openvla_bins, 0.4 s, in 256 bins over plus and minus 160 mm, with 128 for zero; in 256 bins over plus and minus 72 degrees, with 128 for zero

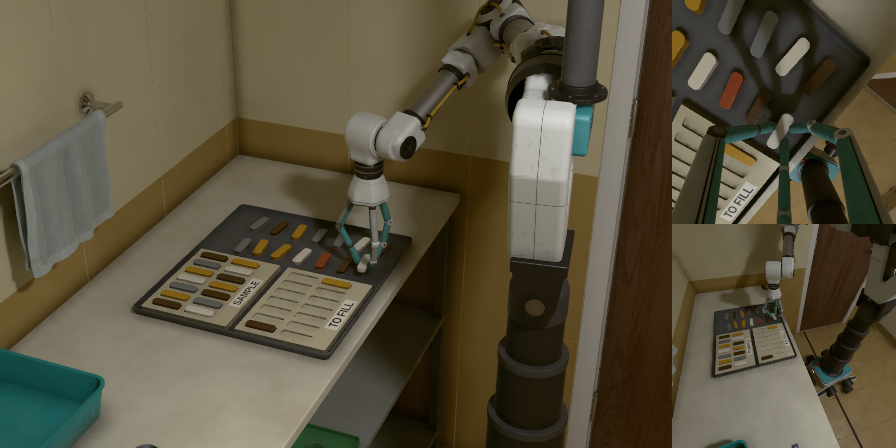R 67 77 2242, 1 88 48, 95 14 -27, 20, tips 0 -20 199, 13 8 198, -12 8 199. Base. Camera 1188, -1 -88 -48

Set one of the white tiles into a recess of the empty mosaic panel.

103 141 86 128 159 146 8 128 129 128 129 127 128 128 127 128 128 128 128
